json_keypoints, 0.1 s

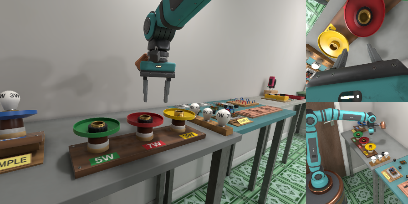R 664 -31 881, -1 0 -100, 41 91 0, 58. Camera 226 237 978, 84 -50 -21, -50 -87 5
{"arm": {"points": [665.5, -31.8, 1000.5, 648.2, -67.3, 880.6, 680.0, 4.4, 880.4]}}

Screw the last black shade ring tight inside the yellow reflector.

{"arm": {"points": [683.0, -92.9, 993.4, 684.3, -132.7, 873.6, 681.5, -54.3, 873.2]}}
